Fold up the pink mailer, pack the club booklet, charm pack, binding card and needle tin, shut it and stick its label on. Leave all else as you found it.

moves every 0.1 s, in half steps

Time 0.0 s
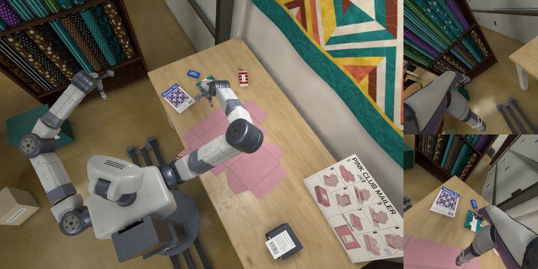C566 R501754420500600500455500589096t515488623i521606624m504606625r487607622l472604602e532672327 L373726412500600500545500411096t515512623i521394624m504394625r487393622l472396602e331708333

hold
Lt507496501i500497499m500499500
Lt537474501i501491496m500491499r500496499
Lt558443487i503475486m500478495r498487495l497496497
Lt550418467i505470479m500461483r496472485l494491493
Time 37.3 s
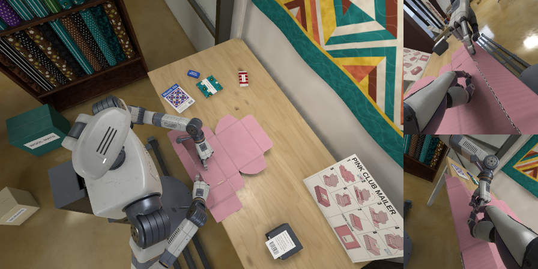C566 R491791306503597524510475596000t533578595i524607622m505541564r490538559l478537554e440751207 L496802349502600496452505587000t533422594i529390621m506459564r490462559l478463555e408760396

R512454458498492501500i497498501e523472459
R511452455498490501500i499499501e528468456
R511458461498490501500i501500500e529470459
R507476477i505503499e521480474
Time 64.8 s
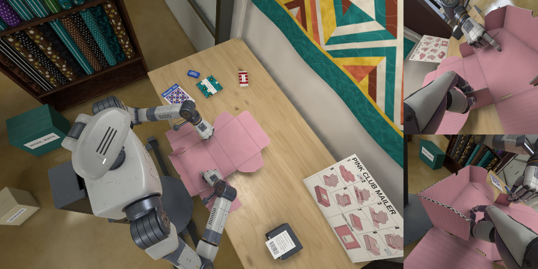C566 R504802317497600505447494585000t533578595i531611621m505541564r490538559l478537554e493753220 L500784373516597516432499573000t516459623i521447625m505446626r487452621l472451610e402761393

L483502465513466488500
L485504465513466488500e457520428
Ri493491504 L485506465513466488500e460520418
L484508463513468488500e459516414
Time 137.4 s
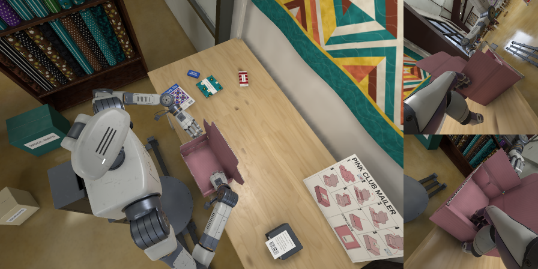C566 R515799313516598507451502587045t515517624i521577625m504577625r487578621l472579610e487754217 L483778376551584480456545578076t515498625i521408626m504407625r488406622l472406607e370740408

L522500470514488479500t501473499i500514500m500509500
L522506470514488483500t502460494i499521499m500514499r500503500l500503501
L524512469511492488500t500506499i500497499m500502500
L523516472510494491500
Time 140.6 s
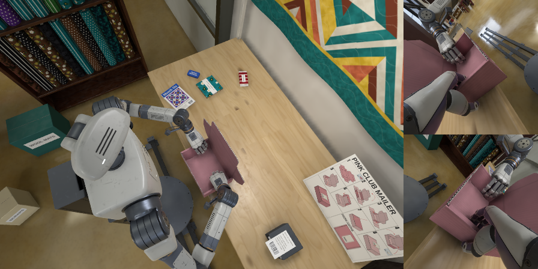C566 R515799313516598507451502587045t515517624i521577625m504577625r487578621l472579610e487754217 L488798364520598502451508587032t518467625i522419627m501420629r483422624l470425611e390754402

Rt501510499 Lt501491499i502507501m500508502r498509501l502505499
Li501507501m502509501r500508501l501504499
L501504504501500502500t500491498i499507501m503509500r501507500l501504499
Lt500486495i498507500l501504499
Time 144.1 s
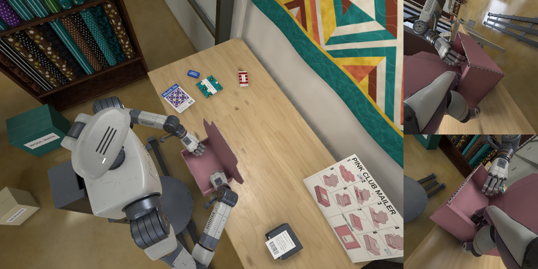C566 R515799313516598508451501587045t516517624i522577625m504577625r487578621l472579610e487754217 L488798363547586519451508587045t515484624i521423626m504423625r487423622l473421610e377753396

L500502492518496465500e449500451
L500506494514498472500
L501512497
L503518501
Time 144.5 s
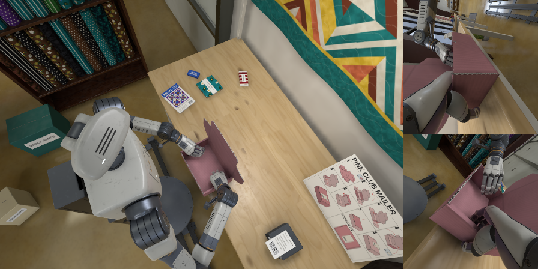C566 R515799313516598508451500587045t515517625i521577626m504577625r487578621l472579610e487754217 L488797362562574527451509587045t515484624i521423626m504423625r488423622l473421610e370753389

Ri500494499 L501522502
Rt500503499 L499528503
L501532504
L501532504
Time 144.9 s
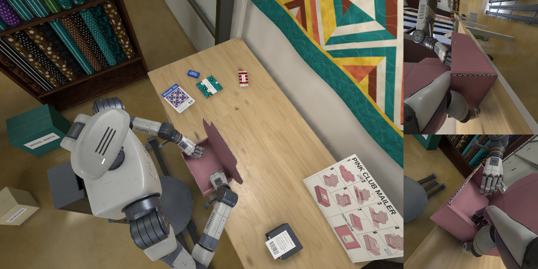C566 R515799313516598508451501587045t515517624i520577625m504577625r487578621l472579610e487754217 L488799361560575526451509587045t515484624i521423626m504423625r488423622l473421610e371753390

hold
L500530506505500496500
Ri502495500
Rt501504500
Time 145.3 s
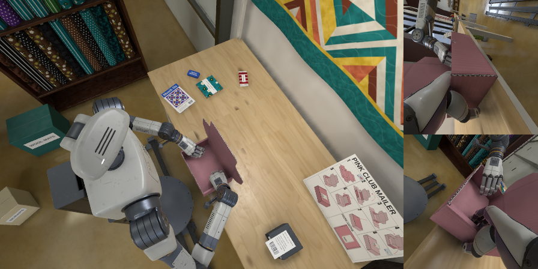C566 R515799313516598508451501587045t515517624i520577625m504577625r487578621l472579610e487754218 L488799361559576526450509586045t515484624i521423626m504423625r488423622l473421610e371753389

hold
hold
R506516492497500499500t500501500i501493500m500495500r500495500l500497500 L500524508t500495500i500505500m500505500r500505500l500503500
R508512487502500499500i500495500 L500520508505500494500
R512508484504498499500t500499500m500495500r500495500l500497500 L499514511i500505500m500505500r500505500l500503500
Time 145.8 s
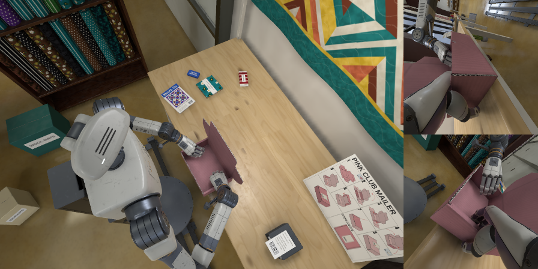C566 R515799313516598510451499587043t515517624i521578626m504573625r487574621l472577610e487754216 L488799361558577526450508586038t515480624i521427626m504427625r488427622l472423610e371753389

R514504483504498499500t500499500m500495500r500496500l500496500 L499510511503502495500t500496500i500506500m500505500r500505500l500503500
R514498485504500501500m500495500r500496500 L500506513i500505500m500505500r500505500l500503500
R513494488507500502500i500494500m500495500r500496500l500496500 L500502513501502496500t500496500i500506500m500505500r500505500l500503500
R510492491509500501500i500495500m500495500r500496500l500495500 L497498511499502498500t500496500i500506500m500505500r500505500l500504500
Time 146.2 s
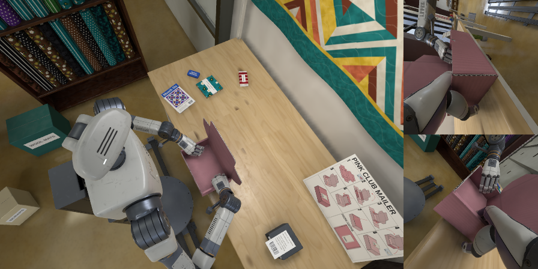C566 R518799310514598514451495587038t515516624i521572625m504568625r487569621l472573610e486752213 L488799363558577527450508586029t515476624i521433626m504433625r488432622l472426610e371752391

R509492489508500500500i500495500m500495500r500496500 L498496507t500496500i500506500m500505500r500505500l500504500
R506494492i500494500m500495500r500496500l500495500 L499496503t500496500i500506500m500505500r500505500l500504500
Ri500495500m500495500r500496500l501494500 L500498500t500496500i500506500m500505500r500505500l500505500
Ri500495500m500501500r500496500l501494500 Lt500496500i500506500m500505500r500505500l500505500
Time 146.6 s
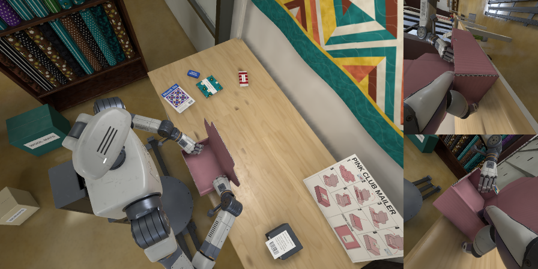C566 R519797309515597518451491587033t515516624i521566626m504563626r487565621l472568610e486750211 L487798364559577526451508587019t515472624i521440626m504438625r488438622l472431610e371751392

Ri500494500m500502500r500496500l500494500 Lt500496500i500506500m500505500r500506500l500506500
Ri500495500r500496500l500494500 Lt500496500i500506500m500505500r500506500l500506500
Rt500505500i500498499m500498499r500495500 Lt500495500i500503500m500506500r500500499l500506500
Rt501512499i500496498m500496499 Lt500495500i500501499m500500499r500499499l500506500
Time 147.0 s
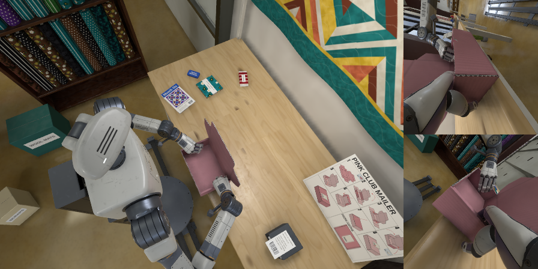C566 R519797309515597518451491587030t515517624i521561626m504564625r487560622l472560610e486750211 L487798363559576526451508587008t515468625i521446626m504444626r488442623l472439610e371751392

R503502501t501518497i500493497m500494498r501498499l500498499 L501502504t500496499i499505498m500501499r500503499l500511500
R509502503t501516497i500492498r501497499 L511502507t501490497i499509497m500503498r500502499l501508499
R519502509t501513497i500490497m500494499l500498499 L521502512t501485494i499512496m501506497r500503499l502504499
R536502514i499490497r500499500l500499500 L536502522500500500500t502483494m501505498r500503499l502506498
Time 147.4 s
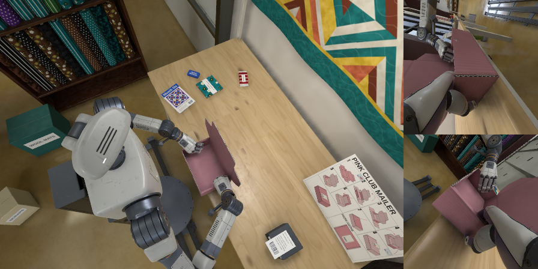C566 R520797310515597518451491587008t516536621i521559625m504559624r488558621l472558609e487751212 L489798364559576526451508587006t515467624i521448626m504445625r488443621l472443611e372752393

R548502521501502502500t500505499i499490497m500494499r500499500 L549502529t502482494i499511496m500505498r500502499l501505498
R560502525501504502500t500505499i499489497m500494499r500499500 L564502537498502501500t501483494l501504499
R568502529498504501500 L571502541498502501500l502504499e568510531
R573502534t501506498i500489497m501494498r500498499 L577502545500502500500r500501500e575508531
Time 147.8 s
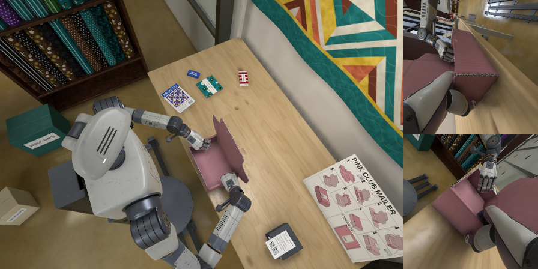C566 R530797315514597518452491587005t516537622i521557625m504557625r488557621l472558609e493752220 L500798370559576525453508588005t515466624i522448626m503445625r487443621l472443610e383754399

R575502533499504498500 L576502543500502500500e573506526
R568502529t501507498 L571502541e567502527
R558502524t500507498 L561502535498502501500e557500522
R545502517498502501500r500500501 L544502528
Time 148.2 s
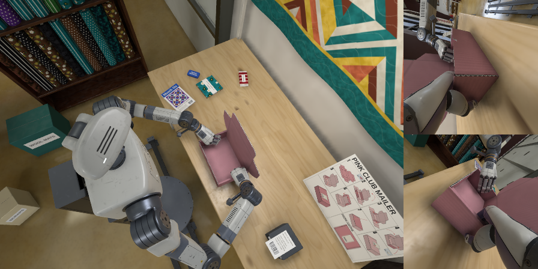C566 R541797321514597518454491588005t517536622i522556626m505556625r488556621l472558609e500753229 L512798376560576524454508589005t515466624i522448626m503445625r487443622l472443611e396755403

R533502513 L532502523
R520502504 L519502515
Rm500494498r500498499
Rr500497499
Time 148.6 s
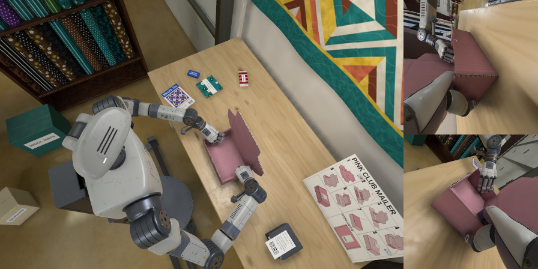C566 R546797323514597517454491588005t516537622i522557626m504556625r488556622l472558609e503753233 L518798379560576523455508589005t515466624i522448626m503445625r487443622l472443611e401755404

Rr500498499
hold
Rt500504499i499495498m500497499r500499500 Lt501491497i499506498m500502499l501503499
Rt500501500i500501500m500501500r500501500 Lt500499500i500501500m500501500r500500501l500500501
Rt500498500i500502500m500502500r500502500l500502500 Lt500502500i500498500m500498500r500498500l500498500
Rt500496500i500504500m500504500r500504500l500505500 Lt500504500i500496500m500496500r500496500l500498500
Rt500487501i500513500m500513500r500511500l499513500 Lt500510500i501483500m500488500r500488500l501485498
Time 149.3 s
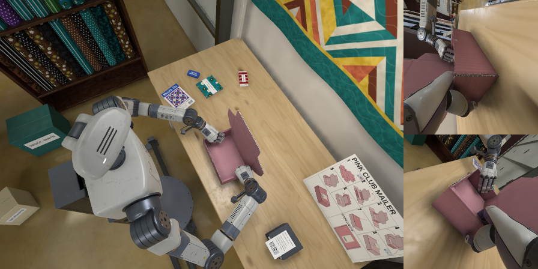C566 R547797323514597517454491588008t516536622i522560626m504559626r487558622l472559609e503752232 L518798379560576524455508589008t515468624i522446627m503443625r487441622l472441611e400755404

Rt499482502i500521499m500519499r500516500l500517501 Lt500518500i501475498m500480499r501486499l502476497
Rt499486502i499519498r501512500l500514500 Lt500513500i499482499m501485500l501480498
Rt499492501i499508499m500508499r500510500l501510500 Lt500507500i499490499m501490500r500491500l500491499
Ri500499500 Lt500501500i499499500l499500500
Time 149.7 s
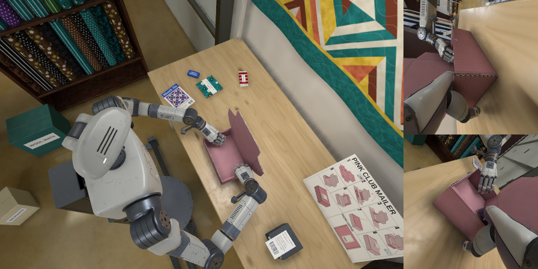C566 R547797323514597517454491589045t515518624i521580625m504577625r488574622l472577610e503752232 L518798379560577524455508589045t515483624i521423625m504424625r488426621l473418609e400755404

Ll499502500
Rt500499500m500499500
Ri500499500
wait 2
R500496500 L497490499
